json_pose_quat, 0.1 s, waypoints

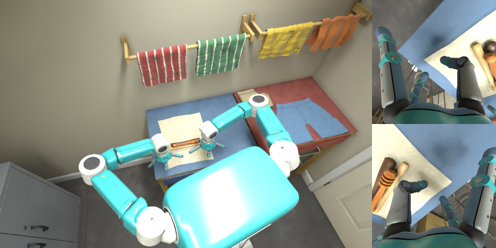R 321 -103 854, -1 -1 -100, -95 31 1, 37, tips 0 -25 123, 96 0 109, 0 25 123, -96 0 108. L 366 133 853, -1 1 -100, 99 -15 -1, 37, tips 0 25 123, 91 0 113, 0 -25 123, -95 0 110. Base. Camera -92 181 1868, 52 -21 -83, -44 -90 -5
{"right": {"position": [0.321, -0.103, 0.854], "rotation": [0.006, 0.588, -0.809, 0.001], "gripper": 0.037, "thumb": [0.000, -0.025, 0.123], "index": [0.096, 0.000, 0.109], "middle": [0.000, 0.025, 0.123], "ring": [-0.096, 0.000, 0.108]}, "left": {"position": [0.366, 0.133, 0.853], "rotation": [0.005, -0.758, -0.652, -0.001], "gripper": 0.037, "thumb": [0.000, 0.025, 0.123], "index": [0.091, 0.000, 0.113], "middle": [0.000, -0.025, 0.123], "ring": [-0.095, 0.000, 0.110]}, "base": [0.000, 0.000, 0.000]}

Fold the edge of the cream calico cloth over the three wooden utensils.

{"right": {"position": [0.313, -0.107, 0.844], "rotation": [0.006, 0.611, -0.791, 0.001], "middle": [0.000, 0.025, 0.124], "ring": [-0.096, 0.000, 0.109]}, "left": {"position": [0.362, 0.114, 0.839], "rotation": [0.004, -0.784, -0.620, 0.002], "index": [0.095, 0.000, 0.109], "middle": [0.000, -0.026, 0.123], "ring": [-0.097, 0.000, 0.108]}, "base": [0.000, 0.000, 0.001]}
